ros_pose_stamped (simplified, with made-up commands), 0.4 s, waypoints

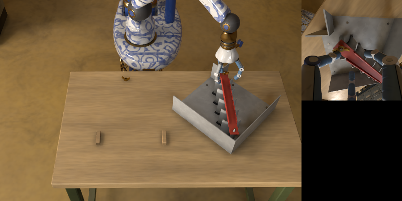R 399 358 994, 18 7 -98, 95 25 19, 67, tips 0 -38 144, 37 22 146, -37 22 145. Base. Camera 1424 14 2141, -62 2 -79, 2 100 1
pose: {position: {x: 0.3986, y: 0.3576, z: 0.9945}, orientation: {x: 0.605, y: 0.790, z: 0.082, w: 0.053}}
gripper: {position: 0.0667}
thumb: {thumb_x: 0.0000, thumb_y: -0.0381, thumb_z: 0.1443}
index: {index_x: 0.0372, index_y: 0.0217, index_z: 0.1455}
middle: {middle_x: -0.0370, middle_y: 0.0216, middle_z: 0.1453}
base: {forward: 0.0000, left: 0.0000, turn_left: 0.000}

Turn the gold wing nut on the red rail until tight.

pose: {position: {x: 0.3922, y: 0.3902, z: 0.9926}, orientation: {x: 0.604, y: 0.792, z: 0.079, w: 0.053}}
gripper: {position: 0.0711}
thumb: {thumb_x: 0.0000, thumb_y: -0.0444, thumb_z: 0.1455}
index: {index_x: 0.0371, index_y: 0.0216, index_z: 0.1456}
middle: {middle_x: -0.0378, middle_y: 0.0211, middle_z: 0.1454}
base: {forward: 0.0001, left: -0.0006, turn_left: 0.000}
